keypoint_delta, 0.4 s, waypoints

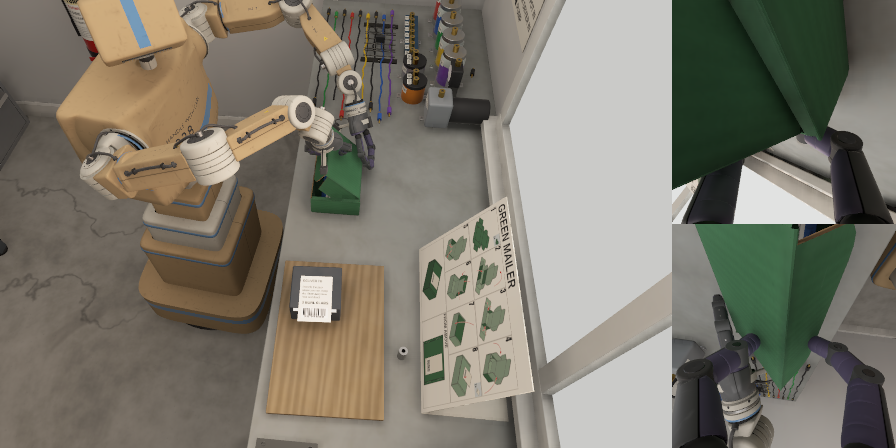R -1 964 853, 13 88 46, -99 11 7, 46, tips 0 -31 146, 0 31 146. L 116 1053 887, 28 73 -62, 43 49 76, 0, tips 0 8 145, 0 -6 146. Base. Camera 1101, 1 84 54, 100 -2 0

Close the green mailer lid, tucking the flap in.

R465545501533477499568498496t500505499i500492498 L499499499503503504499499497t500497499i500504498 B500500500
